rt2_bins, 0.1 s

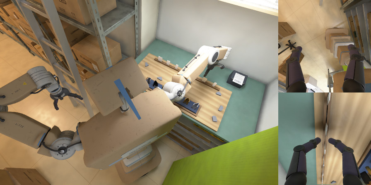R 152 -788 117, 0 0 -100, -47 88 0, 20, tips 0 -19 146, 0 18 147. L 317 257 256, 0 0 -100, 0 -100 0, 126, tips 0 75 146, 0 -74 147. Base. Camera -214 50 979, 46 -25 -85, -47 -88 0

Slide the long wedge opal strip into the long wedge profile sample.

0 128 128 128 128 128 128 212 128 128 128 128 128 128 128 128 128 128 128 128 0 128 128 128 128 128 128 128 127 127
